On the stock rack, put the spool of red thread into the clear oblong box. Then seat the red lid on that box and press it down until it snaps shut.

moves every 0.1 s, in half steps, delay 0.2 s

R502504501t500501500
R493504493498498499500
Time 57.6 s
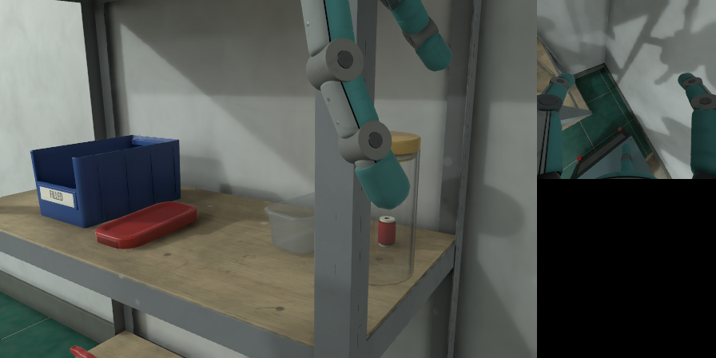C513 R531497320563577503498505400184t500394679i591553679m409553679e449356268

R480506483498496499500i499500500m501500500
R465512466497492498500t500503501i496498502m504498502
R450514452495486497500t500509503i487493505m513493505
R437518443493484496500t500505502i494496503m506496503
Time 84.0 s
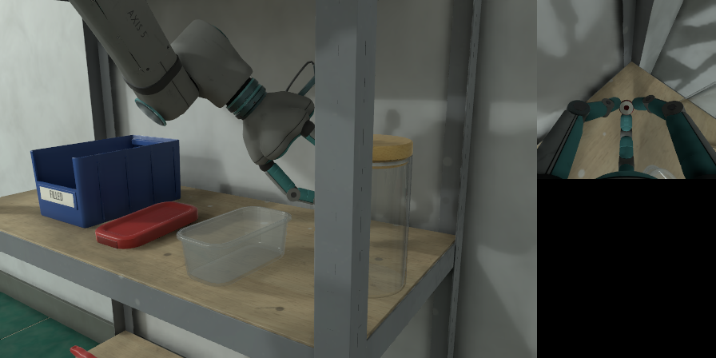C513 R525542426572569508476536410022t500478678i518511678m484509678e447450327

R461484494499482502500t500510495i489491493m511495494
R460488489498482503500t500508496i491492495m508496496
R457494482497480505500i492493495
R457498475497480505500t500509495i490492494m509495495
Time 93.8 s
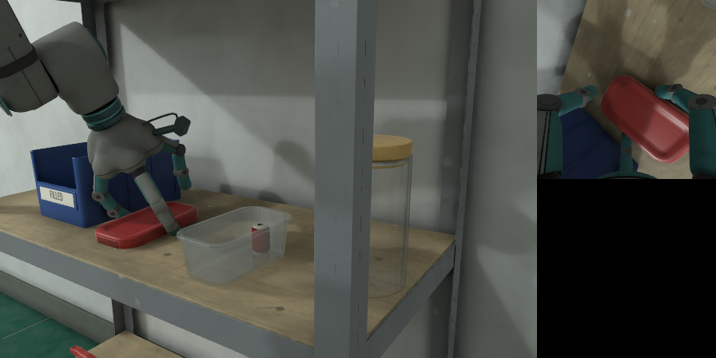C513 R451556444528587540449549429111t500435679i557532679m442533679e425436327

Rt500510498i483491497m517491497
Rt500498500i499502500m503501500
Rt500494501i499505500m503504500
Ri498505501m503505501
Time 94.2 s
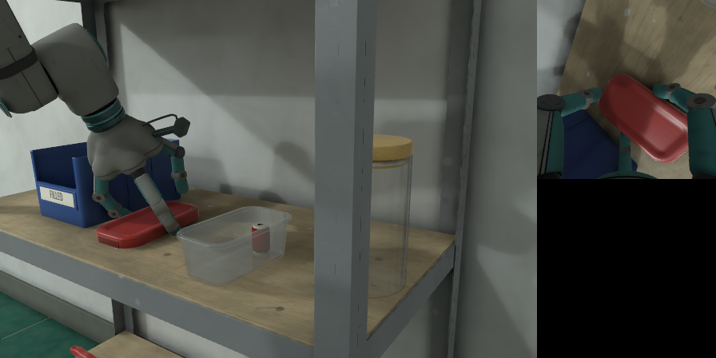C513 R451556444528588539449548429101t500443678i555527678m443528678e425437327

Ri496503500m504503500
R503502499m505502500
R510496492i495502500m505501500
R517486485i495501500m505500500
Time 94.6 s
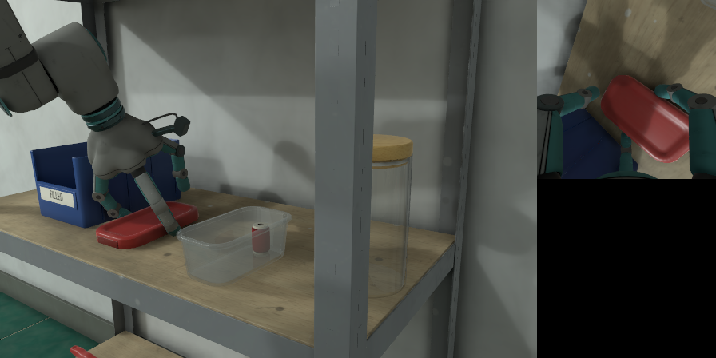C513 R451556444528587540449549429109t500438679i557532679m443532679e425436327

R526472474i494500500m506499500
R535462463499500497500i493498500m506498500
R542460456m507498500
R546464453499502497500m507497499
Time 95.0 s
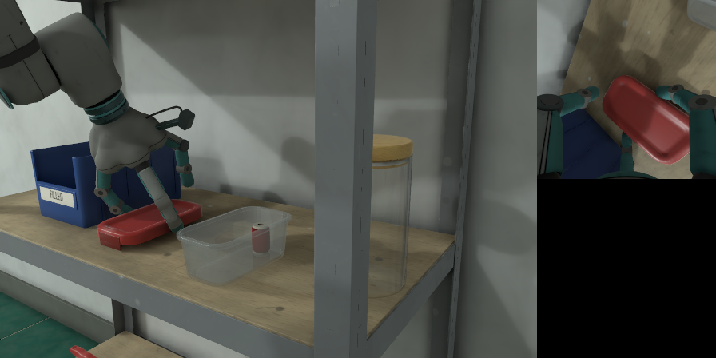C513 R454552440528587540449549429110t500438679i557534679m443534679e427430324

R548468450500502496500i492497499m508497499
R549472448499502494500e517458451
R548480455498502496500i491497499m508498499e514468455
R546488461498504496500m509498499
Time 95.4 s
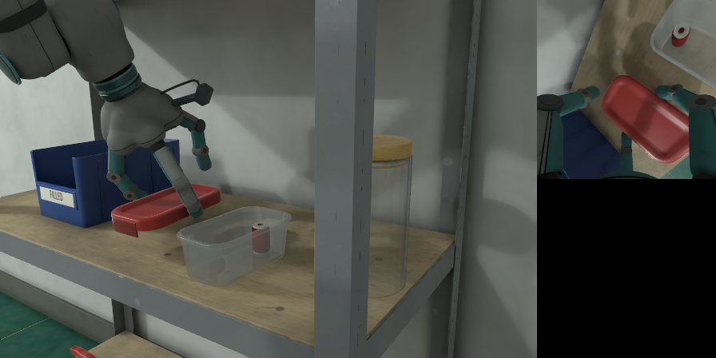C513 R464543429531586540450551430109t500438679i557533679m444532679e431418316

R534496469i491497499
R522500481i490497499
R510502492m510498499
Ri489498499
